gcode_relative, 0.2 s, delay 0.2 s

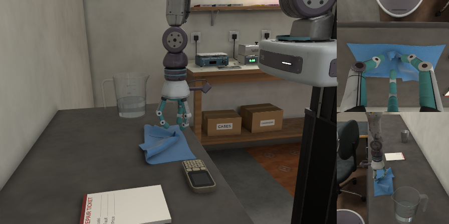R 371 -63 48, 1 0 -100, 50 87 0, 38, tips 0 -26 123, 22 13 123, -22 13 123. Camera 504 660 318, -15 -94 -31, -99 16 -2

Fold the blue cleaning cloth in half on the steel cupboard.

G91 G1 X-0.4 Y1.4 Z-18.2 A0.0 B0.0 C0.0 S38.4
